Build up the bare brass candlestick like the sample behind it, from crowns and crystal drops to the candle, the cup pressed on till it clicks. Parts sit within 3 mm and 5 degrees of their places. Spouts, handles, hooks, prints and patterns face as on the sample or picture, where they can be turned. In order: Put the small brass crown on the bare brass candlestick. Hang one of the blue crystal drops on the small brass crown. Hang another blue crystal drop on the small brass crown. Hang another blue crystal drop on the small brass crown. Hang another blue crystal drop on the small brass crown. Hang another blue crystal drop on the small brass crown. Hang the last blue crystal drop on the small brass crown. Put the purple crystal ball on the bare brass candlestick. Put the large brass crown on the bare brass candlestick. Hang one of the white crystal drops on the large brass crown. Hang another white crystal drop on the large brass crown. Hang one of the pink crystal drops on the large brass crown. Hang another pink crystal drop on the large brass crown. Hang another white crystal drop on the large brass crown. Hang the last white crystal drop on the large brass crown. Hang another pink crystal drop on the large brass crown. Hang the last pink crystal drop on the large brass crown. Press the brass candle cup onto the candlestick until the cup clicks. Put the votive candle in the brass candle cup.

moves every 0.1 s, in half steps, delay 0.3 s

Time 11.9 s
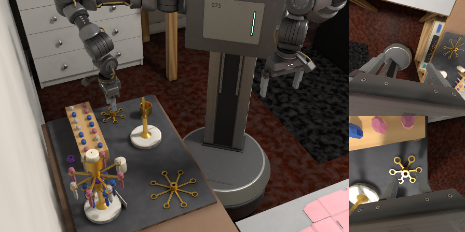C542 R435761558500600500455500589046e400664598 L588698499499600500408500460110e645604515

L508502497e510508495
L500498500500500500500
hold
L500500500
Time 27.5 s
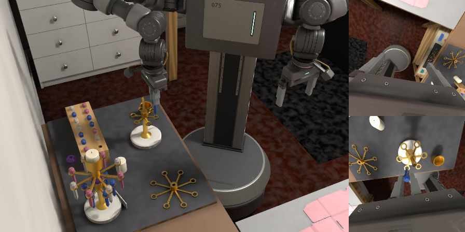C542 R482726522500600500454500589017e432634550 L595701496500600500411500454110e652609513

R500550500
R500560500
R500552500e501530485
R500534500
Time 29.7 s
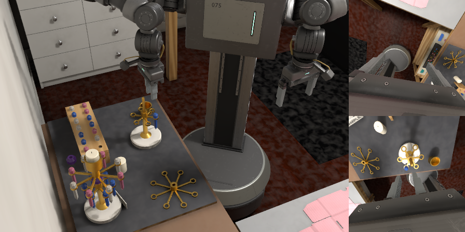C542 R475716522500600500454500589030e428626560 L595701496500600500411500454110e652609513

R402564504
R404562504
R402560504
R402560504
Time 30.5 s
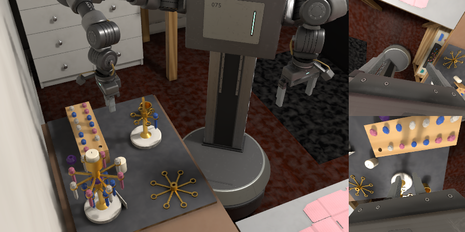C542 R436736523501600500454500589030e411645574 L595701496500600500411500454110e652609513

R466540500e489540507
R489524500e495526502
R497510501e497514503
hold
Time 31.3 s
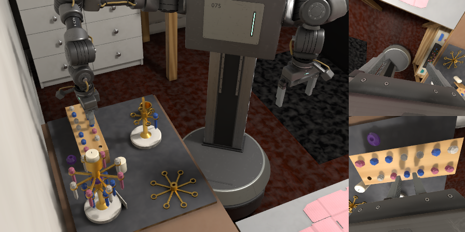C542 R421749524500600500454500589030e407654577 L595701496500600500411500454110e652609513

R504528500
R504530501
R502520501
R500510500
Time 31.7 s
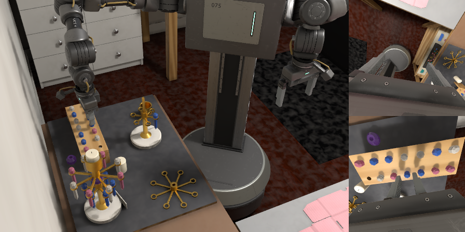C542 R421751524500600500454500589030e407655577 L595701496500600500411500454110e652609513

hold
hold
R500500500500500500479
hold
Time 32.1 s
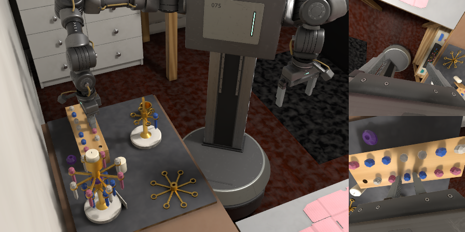C542 R421754524500600500454500589030e407657576 L595701496500600500411500454110e652609513

hold
hold
hold
hold
R502494501
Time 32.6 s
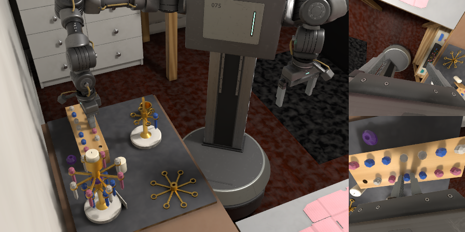C542 R421754524500600500454500589017e407657576 L595701496500600500411500454110e652609513

R502474501
R500446500
R500414500
R502392501e503444520
R510382502e509436516
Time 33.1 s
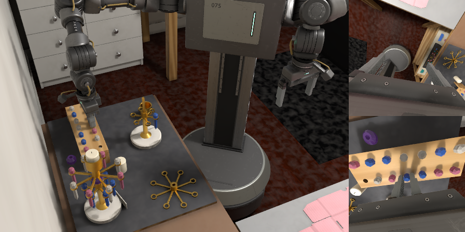C542 R421751524500600500454500589017e407655577 L595701496500600500411500454110e652609513

R523388500e515430510
R558418500e521438495
R591450502e525452479
R614478503e526468465
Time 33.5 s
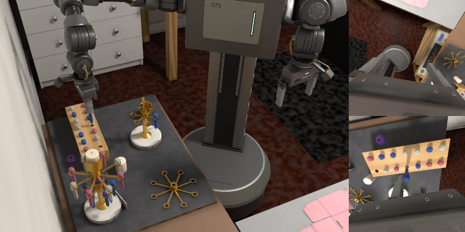C542 R422731524500600500454500589017e409643581 L595701496500600500411500454110e651609513

R621490503e528478455
R619496502e533482446
R612502504e536484445
R583512501
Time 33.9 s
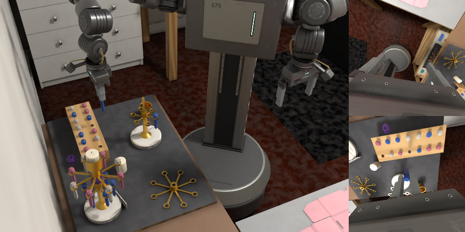C542 R440721524499600500454500589017e414635575 L595701496500600500411500454110e651609513

R553520501
R522518500
hold
hold
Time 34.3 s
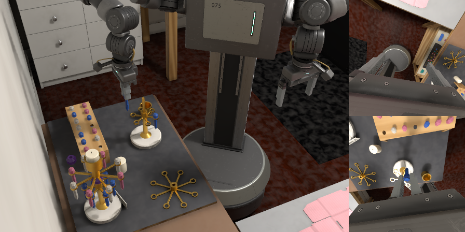C542 R459722525499600500454500589017e419633566 L595701496500600500411500454110e651609513

hold
R502500501
hold
hold
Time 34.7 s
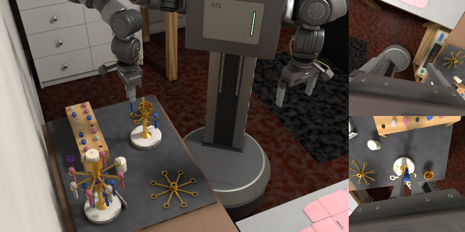C542 R461724525500600500454500589017e420634565 L595701496500600500411500454110e652609513

hold
R499512502
R501524503
R501534503
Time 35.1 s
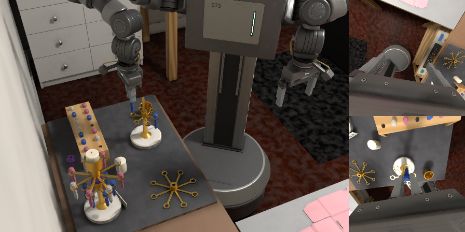C542 R461724525500600500454500589017e420634565 L595701496500600500411500454110e652609513

R500538500
R500552500
R501562498
R501554498
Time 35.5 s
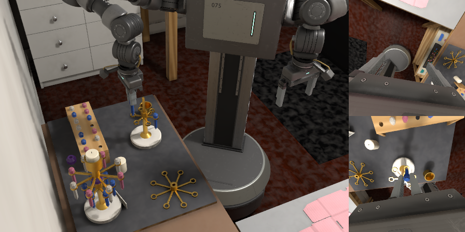C542 R461730525500600500454500589017e419638563 L595701496500600500411500454110e652609513

R499538497
R500520500
R501510503500500500510
hold
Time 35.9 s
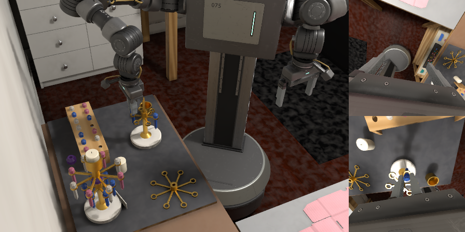C542 R461740525500600500454500589017e419645560 L595701496500600500411500454110e652609513

R500502500
hold
hold
R500498500
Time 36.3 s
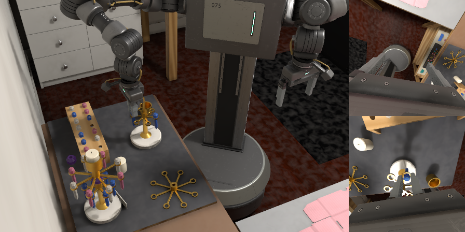C542 R461742525500600500454500589027e419646560 L595701496500600500411500454110e652609513

hold
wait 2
R500482500e503482503
R496466500500500500503
R472452506
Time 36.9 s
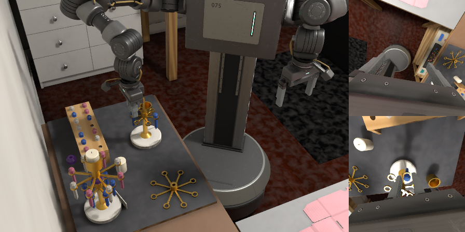C542 R461742525500600500454500589027e419646560 L595701496500600500411500454110e652609513

R442458512
R412486518
R393520522
R385540523e456534571
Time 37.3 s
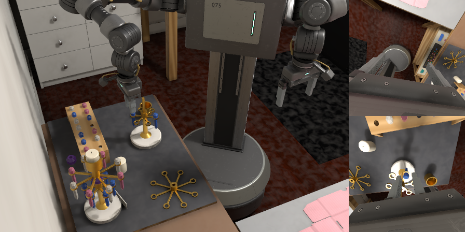C542 R456734526500600500454500589030e416641566 L595701496500600500411500454110e651609513

R383544522e464530566
R385542523
R393540522
R422540515
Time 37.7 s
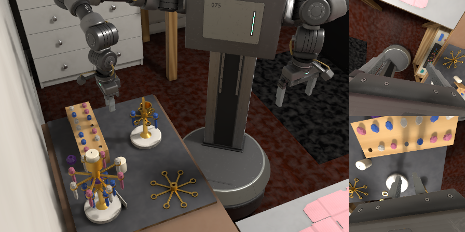C542 R434740530501600501454500589030e408647580 L595701496500600500411500454110e652609513

R453538510
R481524504499500502500
hold
hold
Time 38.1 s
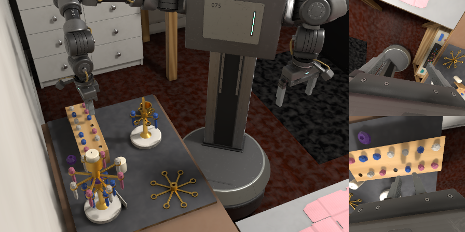C542 R418748534501600501454500589030e404653587 L595701496500600500411500454110e652609513

hold
R500500500
hold
hold
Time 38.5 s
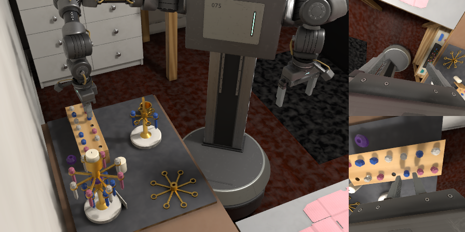C542 R417749534500600500454500589030e404653587 L595701496500600500411500454110e652609513

hold
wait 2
R501516498
R501530498e498526493
R500532500e498530495
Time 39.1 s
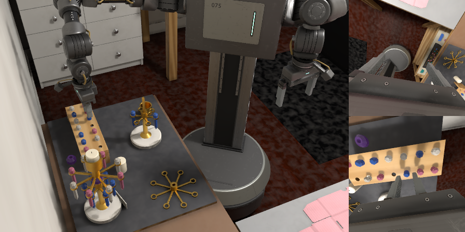C542 R417749534500600500454500589030e404653587 L595701496500600500411500454110e652609513

R500520500e494524504
R500510500
hold
hold
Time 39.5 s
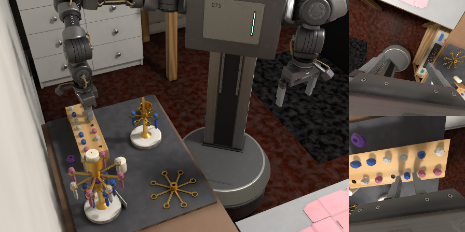C542 R417754533500600500454500589030e404658586 L595701496500600500411500454110e652609513

R500498500500500500479
hold
hold
hold
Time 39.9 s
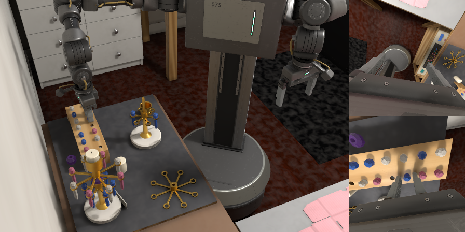C542 R417754533500600500454500589030e404659586 L595701496500600500411500454110e651609512

hold
hold
R500496500
R500474500
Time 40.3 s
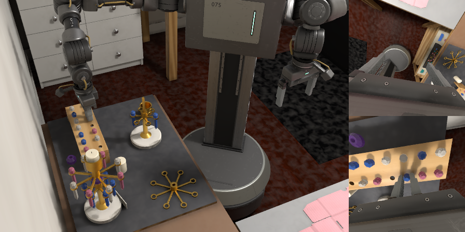C542 R417754533500600500454500589017e404659586 L595701496500600500411500454110e651609513

R500446500
R502414501
R504392500e504450517
R515384499e511434511
R532390499e518422505
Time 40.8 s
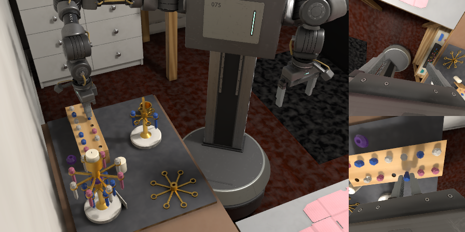C542 R417745533500600500454500589017e403655588 L595701496500600500411500454110e651609512

R565414499e523426490
R592442499e524442475
R612468498e526460459
R619482496e528468449
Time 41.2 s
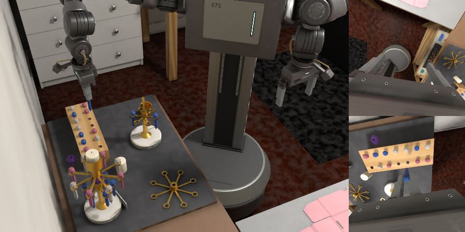C542 R423724533500600500454500589017e406641590 L595701496500600500411500454110e651609513

R623492497e533470440
R623492497e540470434
R623492497e548470429
R623494497e554470424
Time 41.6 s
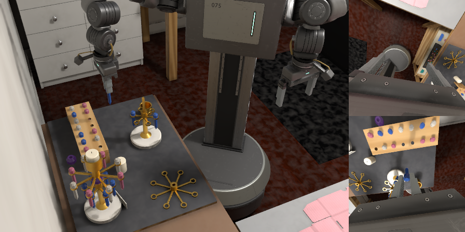C542 R446719532499600500454500589017e412634580 L595701496500600500411500454110e651609513

R619504496e560476420
R607516495
R572530497
R534538500
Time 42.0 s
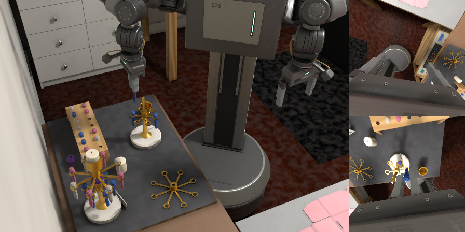C542 R469718532499600500454500589017e423628566 L595701496500600500411500454110e651609513

R511528500
hold
hold
hold
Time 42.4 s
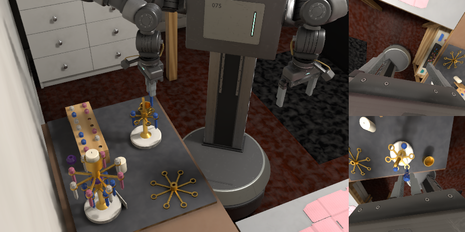C542 R478724532500600500454500589017e428630556 L595701496500600500411500454110e652609513

hold
hold
hold
R497512501
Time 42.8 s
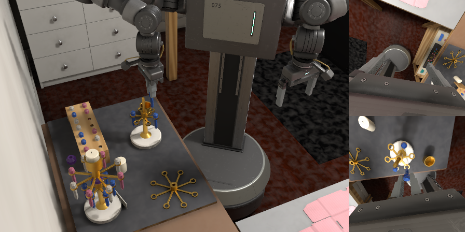C542 R479724532500600500454500589017e428630556 L595701496500600500411500454110e652609513

R497524501
R497532501
R498536499
R500552500
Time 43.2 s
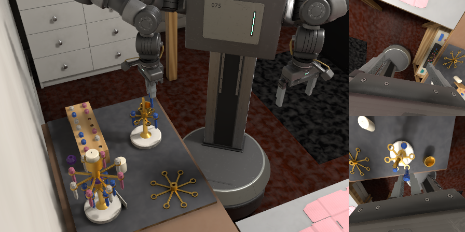C542 R478727532500600500454500589017e428632556 L595701496500600500411500454110e652609513

R500562500
R500554500
R500536500e503524486
R500520500e503508493
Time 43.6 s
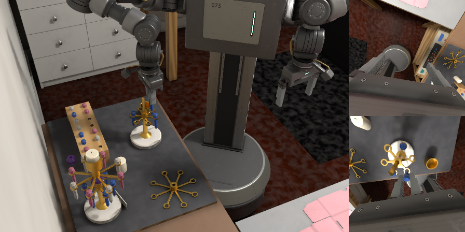C542 R478736532500600500454500589017e428640552 L595701496500600500411500454110e652609513

R500510500500502500510
R502504501
hold
R500500500
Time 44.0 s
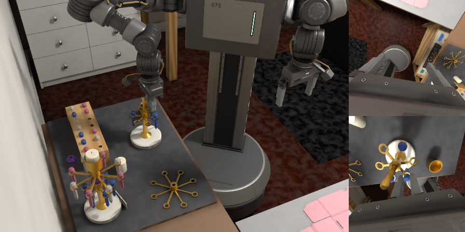C542 R478742532500600500454500589017e428643550 L595701496500600500411500454110e652609513

hold
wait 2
R500482500
R500460500500500500503
R500428500
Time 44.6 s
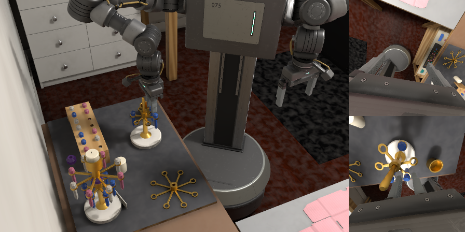C542 R478742532500600500455500589027e428643550 L595701496500600500411500454110e652609513

R497404501
R489390496
R473394488e493432559
R443432470e479464554
